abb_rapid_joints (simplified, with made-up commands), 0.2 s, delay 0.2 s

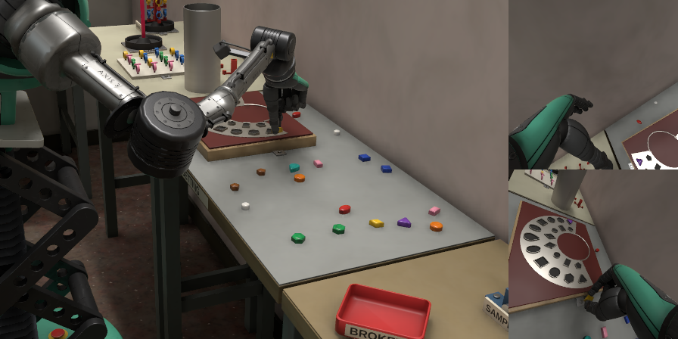R joints 52 50 -45 108 69 -65 -8, 521 -140 67, 2 1 -100, 64 77 2, 2, tips 15 34 125, 16 58 126, 7 44 69, -10 41 61, -21 40 55. L joints 103 29 -56 86 60 -103 45, 587 119 370, 0 0 -100, -100 0 0, 96, tips 15 12 123, 21 -106 124, 4 -106 125, -13 -107 122, -28 -104 102. Torso joints 218. Base. Camera -35 -1288 563, 37 83 -42, 92 -39 3
T_ROB_R: MoveAbsJ [51.8,50.4,-45.0,108.0,69.0,-64.8,-7.7], v10, fine, tool0;
T_ROB_R: g_MoveTo 1.6;
T_ROB_R: Set_thumb [14.8,34.3,125.0];
T_ROB_R: Set_index [16.0,58.0,126.0];
T_ROB_R: Set_middle [6.8,43.9,68.6];
T_ROB_R: Set_ring [-10.1,41.0,60.7];
T_ROB_R: Set_little [-21.5,40.2,55.2];
T_ROB_L: MoveAbsJ [103.4,29.4,-56.1,85.9,60.2,-102.6,44.7], v10, fine, tool0;
T_ROB_L: g_MoveTo 96.0;
T_ROB_L: Set_thumb [15.1,12.0,123.1];
T_ROB_L: Set_index [21.1,-105.7,124.2];
T_ROB_L: Set_middle [4.0,-106.2,125.3];
T_ROB_L: Set_ring [-12.5,-106.9,121.5];
T_ROB_L: Set_little [-28.1,-104.4,102.2];
Set_torso [217.8];
Set_base [0.0,0.0,0.0];

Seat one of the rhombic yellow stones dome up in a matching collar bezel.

T_ROB_R: MoveAbsJ [55.1,41.0,-50.9,111.8,66.0,-68.4,-6.3], v300, fine, tool0;
T_ROB_R: g_MoveTo 0.0;
T_ROB_R: Set_thumb [15.5,39.8,123.7];
T_ROB_R: Set_index [16.6,51.7,124.0];
T_ROB_R: Set_middle [6.7,43.7,69.0];
T_ROB_R: Set_ring [-10.4,41.3,60.4];
T_ROB_R: Set_little [-21.2,40.4,54.9];
T_ROB_L: MoveAbsJ [103.5,29.4,-56.0,86.0,60.2,-102.7,44.7], v10, fine, tool0;
Set_base [0.0,0.1,0.0];
